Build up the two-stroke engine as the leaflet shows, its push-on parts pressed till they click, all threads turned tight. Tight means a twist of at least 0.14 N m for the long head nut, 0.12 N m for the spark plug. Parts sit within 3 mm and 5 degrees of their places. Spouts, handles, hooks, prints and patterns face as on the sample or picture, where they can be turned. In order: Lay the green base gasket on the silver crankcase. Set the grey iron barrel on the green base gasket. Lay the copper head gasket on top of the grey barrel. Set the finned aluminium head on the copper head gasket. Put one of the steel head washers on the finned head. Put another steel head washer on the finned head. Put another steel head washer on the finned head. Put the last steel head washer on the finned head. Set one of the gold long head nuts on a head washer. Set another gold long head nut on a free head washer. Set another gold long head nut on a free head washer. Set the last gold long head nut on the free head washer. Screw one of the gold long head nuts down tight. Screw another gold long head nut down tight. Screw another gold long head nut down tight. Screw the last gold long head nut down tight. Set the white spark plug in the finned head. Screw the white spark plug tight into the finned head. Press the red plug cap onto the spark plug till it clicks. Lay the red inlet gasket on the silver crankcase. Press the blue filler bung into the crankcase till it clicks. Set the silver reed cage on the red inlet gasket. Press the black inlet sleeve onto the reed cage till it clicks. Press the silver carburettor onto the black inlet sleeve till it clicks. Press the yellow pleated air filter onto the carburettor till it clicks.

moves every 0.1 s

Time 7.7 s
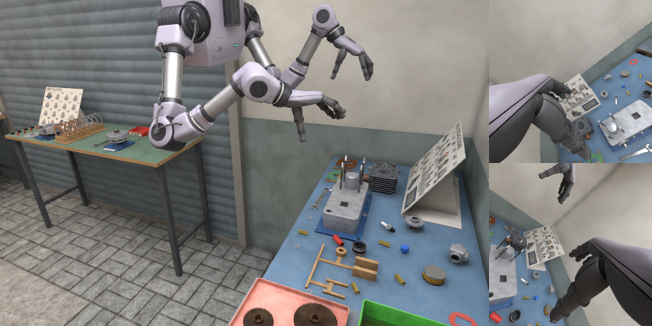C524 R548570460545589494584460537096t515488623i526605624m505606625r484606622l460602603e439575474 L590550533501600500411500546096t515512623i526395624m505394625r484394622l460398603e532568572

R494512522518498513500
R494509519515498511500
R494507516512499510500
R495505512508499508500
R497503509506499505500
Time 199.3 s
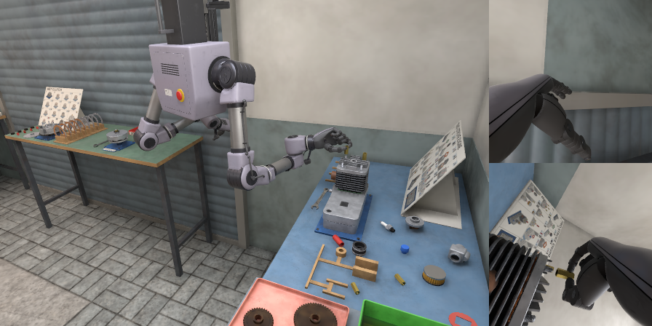C524 R595618533558500419578471556003t515533608i522555609m505545563r488543556l472541551e491627502 L464647669476574563411508456096t515512623i526395624m505394625r484394622l460398603e379620597

R500504499
R500505500501500500500
R500505500
R500505500
R500505500
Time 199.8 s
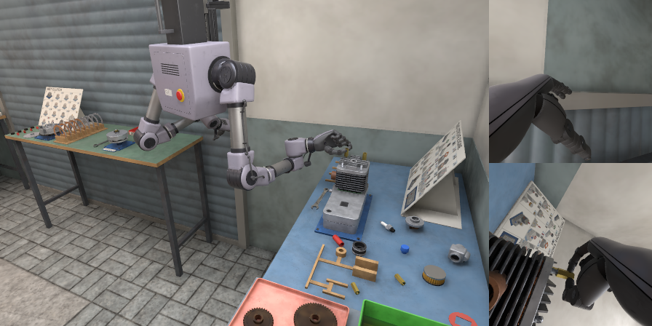C524 R595620533558500419577470556003t515533608i522555609m505545563r488543556l472541551e491627501 L464647669476574563411508456096t515512623i526395624m505394625r484394622l460398603e379620597

R500505500
R500504500
R500504500
R500503500
hold
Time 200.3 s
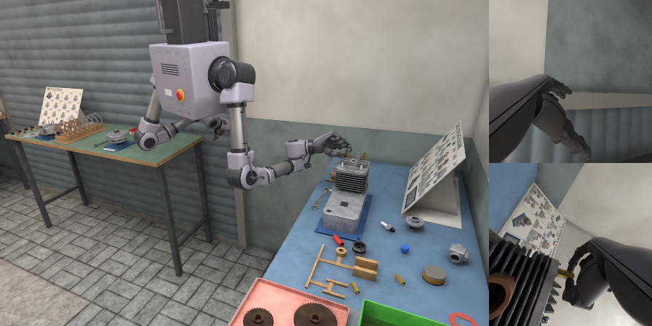C524 R595622533558500419577470556003t515533608i522555609m505545563r488543556l472541551e491627502 L464647669476574563411508456096t515512623i526395624m505394625r484394622l460398603e379620597

hold
R500499500t502507497i500495498
Rt501502499i500498499
Rt500499500i500501500
hold
Rt500499500i500501500
hold
Rt500497500i500503500
Rt500494500i501508499m500499503r500499503l500499502
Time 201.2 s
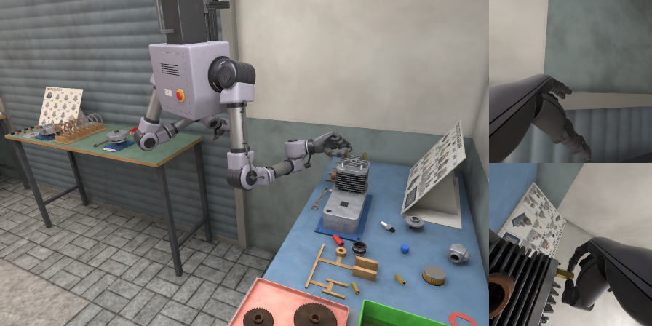C524 R595622533558500419577470556008t515529608i522558610m505545563r488543556l472541551e491627502 L464647669476574563411508456096t515512623i526395624m505394625r484394622l460398603e379620597

Rt500495500i501507500m500499506r500499505l501498505
Rt500499500m500500507r500499505l501497506
Rt500502500i500501500m500500506r500499505l500498505
Rt500503500m500500505r500499505l500499504
Rm500499504r500499504
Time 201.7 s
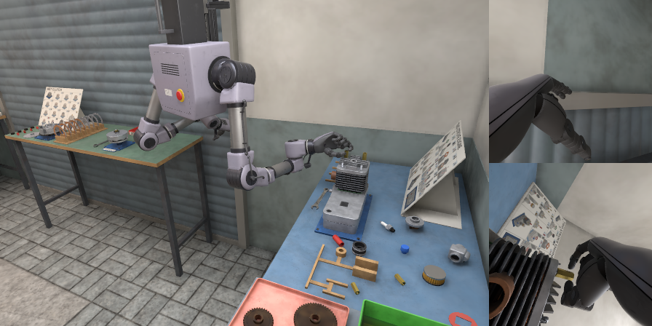C524 R595622533558500419577470556011t515528608i522564609m505544572r489541564l473537559e491627502 L464647669476574563411508456096t515512623i526395624m505394625r484394622l460398603e379620597

R500498500t500499500i500502500
R500490500t500497500i500503500r500499501
R500481500m500500501
R500475500
R500471500
